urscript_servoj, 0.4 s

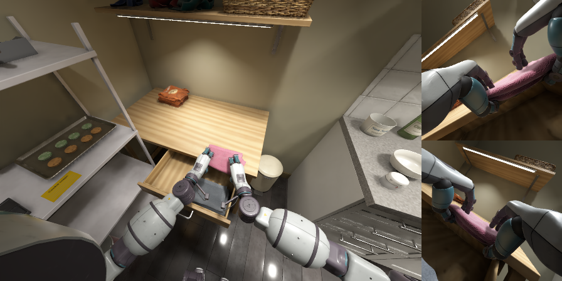R joints 35 40 -71 114 -56 -53 95, 579 -11 831, 70 19 -68, 66 17 73, 57, tips 21 19 153, 30 97 155, 6 97 154. L joints 4 24 -24 114 -53 -21 69, 603 121 830, 74 -12 -66, -65 12 -75, 36, tips 22 -31 152, 30 -86 154, 6 -88 153. Torso joints 532. Base. Head 12 48. Camera 151 19 1507, 65 14 -74, 21 -98 0
servoj([0.6131, 0.7021, -1.2467, 1.9956, -0.9829, -0.9331, 1.6622]) # right
rq_move(132) # right
set_thumb([0.021, 0.019, 0.153]) # right
set_index([0.030, 0.097, 0.155]) # right
set_middle([0.006, 0.097, 0.154]) # right
servoj([0.0631, 0.4252, -0.4131, 1.9859, -0.9208, -0.3731, 1.2130]) # left
rq_move(178) # left
set_thumb([0.022, -0.031, 0.152]) # left
set_index([0.030, -0.086, 0.154]) # left
set_middle([0.006, -0.088, 0.153]) # left
set_torso([0.532])
set_base([0.000, 0.000, 0.0000])
set_head([0.2087, 0.8372])

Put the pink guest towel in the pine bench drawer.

servoj([0.6159, 0.7105, -1.2462, 2.0189, -0.9463, -0.9411, 1.6307]) # right
rq_move(153) # right
set_thumb([0.021, 0.024, 0.153]) # right
set_index([0.030, 0.091, 0.155]) # right
set_middle([0.006, 0.092, 0.154]) # right
servoj([0.1039, 0.5045, -0.4797, 2.0215, -0.8002, -0.4785, 1.1643]) # left
rq_move(193) # left
set_thumb([0.022, -0.036, 0.152]) # left
set_index([0.030, -0.083, 0.153]) # left
set_middle([0.006, -0.086, 0.155]) # left
set_base([0.000, 0.000, 0.0003])
